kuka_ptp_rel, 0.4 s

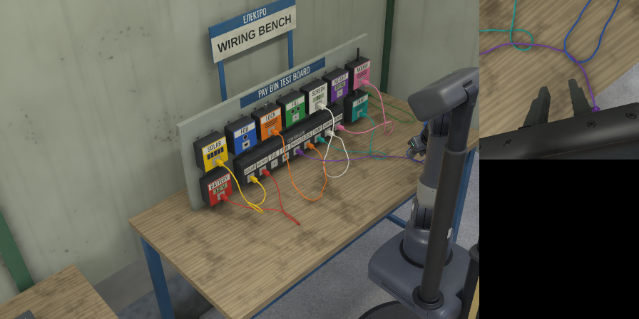R joints 56 -3 122 27 37 -52, 291 -235 88, 47 -20 -86, -39 -92 1, 31. Torso joints 405. Base. Camera -602 1150 1242, 67 -46 -58, -62 -78 -8

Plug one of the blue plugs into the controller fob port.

PTP_REL {A1 10.44, A2 4.49, A3 1.79, A4 8.59, A5 -2.12, A6 -15.57}
